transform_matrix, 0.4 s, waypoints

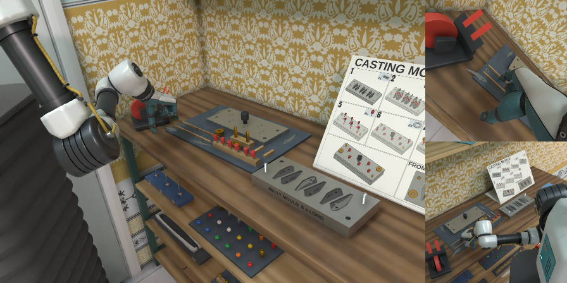R 340 -371 66, 0 0 -100, 79 -61 0, 47, tips 22 12 127, 17 107 123, 6 41 71, -10 38 62, -21 38 57. Base. Camera -624 -592 522, 87 7 -48, 2 -99 -10
matrix: 0.611 0.792 0.002 0.340 0.792 -0.611 0.002 -0.371 0.003 0.001 -1.000 0.066; gripper: 0.047; thumb: 0.022 0.012 0.127; index: 0.017 0.107 0.123; middle: 0.006 0.041 0.071; ring: -0.010 0.038 0.062; little: -0.021 0.038 0.057
base: 0.000 0.000 0.000

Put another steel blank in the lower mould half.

matrix: 0.611 0.792 0.003 0.340 0.792 -0.611 0.002 -0.371 0.003 0.001 -1.000 0.066; gripper: 0.071; thumb: 0.015 -0.012 0.123; index: 0.015 0.105 0.124; middle: 0.006 0.043 0.075; ring: -0.010 0.040 0.065; little: -0.021 0.039 0.060
